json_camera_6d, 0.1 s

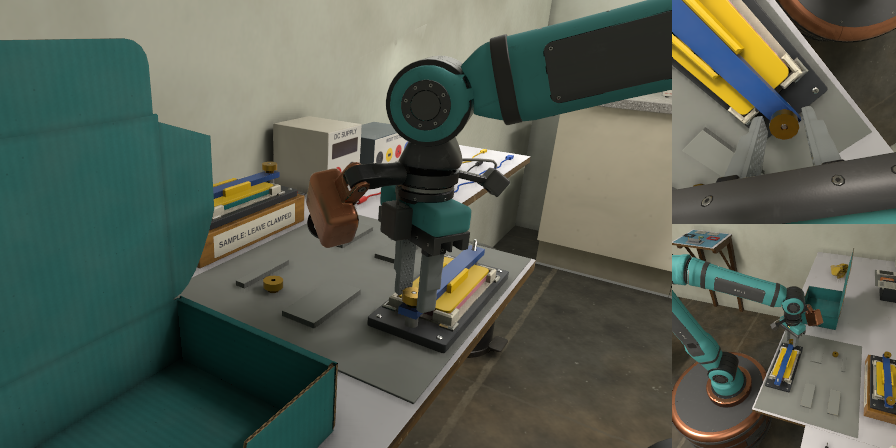R 93 80 636, -3 93 36, 45 33 -83, 36. Camera 1160, 3 -93 -36
{"arm": {"position": [0.093, 0.080, 0.636], "rotation": [0.894, -0.133, 0.428, 0.448, 0.332, -0.830], "gripper": 0.036}}

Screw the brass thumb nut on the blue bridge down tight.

{"arm": {"position": [0.093, 0.080, 0.636], "rotation": [0.894, -0.134, 0.428, 0.447, 0.333, -0.830], "gripper": 0.014}}
